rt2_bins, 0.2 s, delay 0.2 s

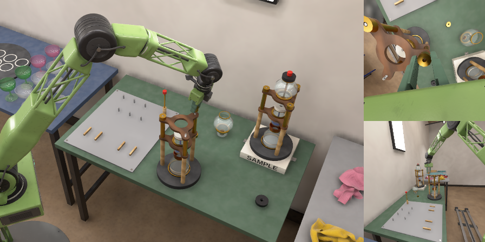R 878 -18 340, -12 16 -98, 81 58 0, 29. Base. Camera 293 -1223 1556, 29 66 -69, 93 -37 4

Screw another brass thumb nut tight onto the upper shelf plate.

0 128 128 123 128 128 128 205 128 128 128
